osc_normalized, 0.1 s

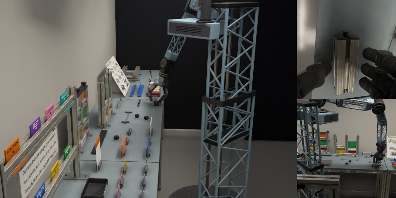R 683 -190 823, 19 24 -95, 61 73 30, 51, tips 0 -39 176, 30 36 178, 0 36 178, -30 36 178. Base. Camera -1246 1716 1621, 70 -66 -28, -69 -73 1

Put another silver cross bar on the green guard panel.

[-0.001, -0.001, -0.008, 0.000, 0.000, 0.000, 0.49, 0.000, 0.022, 0.000, 0.000, -0.023, 0.000, 0.000, -0.023, 0.000, 0.000, -0.023, 0.000, 0.000, 0.000, 0.000]
